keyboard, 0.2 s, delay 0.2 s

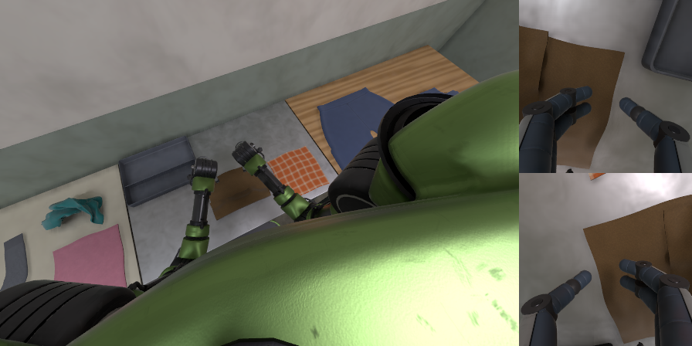R -71 795 383, 1 100 0, 25 0 -97, 35, tips 0 -26 146, 12 25 146, -12 25 146. L -235 795 310, 0 100 0, -56 0 83, 34, tips 0 26 146, 12 -25 147, -12 -25 147. Base. Head -24 67. Camera 861, 0 92 38, 100 0 0

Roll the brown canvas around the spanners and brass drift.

R> d1 f15 s2 z13 L> d2 f16 s4 z14
